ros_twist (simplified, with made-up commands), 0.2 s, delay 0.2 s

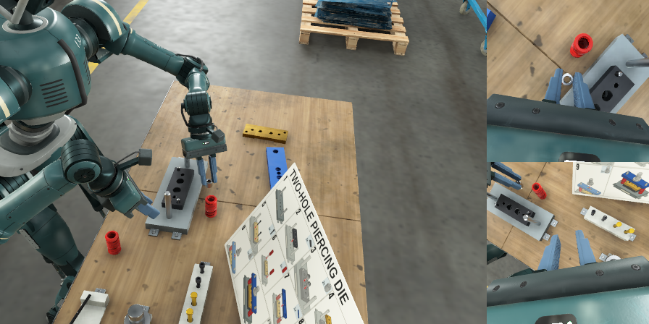R 485 -231 214, 31 44 -84, 82 -58 0, 26. L 498 38 71, 31 -33 -89, -72 -69 0, 19. Base. Camera 876 -784 925, -24 71 -66, 93 37 6

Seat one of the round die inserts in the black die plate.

right_twist: {linear: {x: 0.000, y: 0.000, z: 0.000}, angular: {x: 0.00, y: 0.00, z: 0.00}}
right_gripper: {position: 0.026}
left_twist: {linear: {x: -0.139, y: -0.084, z: -0.018}, angular: {x: 0.00, y: -0.02, z: 0.01}}
left_gripper: {position: 0.000}
cmd_vel: {linear: {x: 0.000, y: 0.000}, angular: {z: 0.00}}
